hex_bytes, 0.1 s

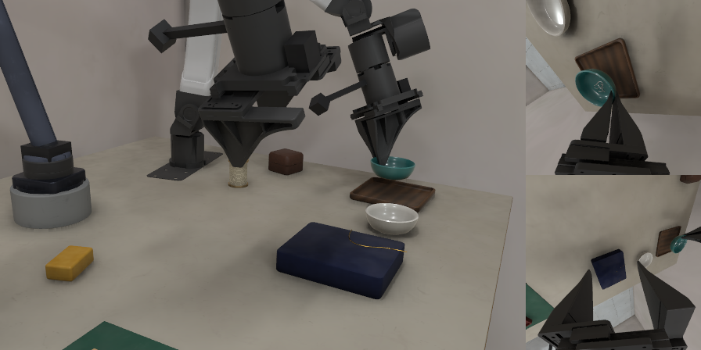R -9 123 531, 27 91 32, 41 -41 82, 75. L 197 212 780, 35 91 -23, -36 36 86, 4. Camera 267, 1 30 95, 100 -3 0

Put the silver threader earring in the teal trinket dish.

8008008008008008000047E27F184A82A7E6818FFF
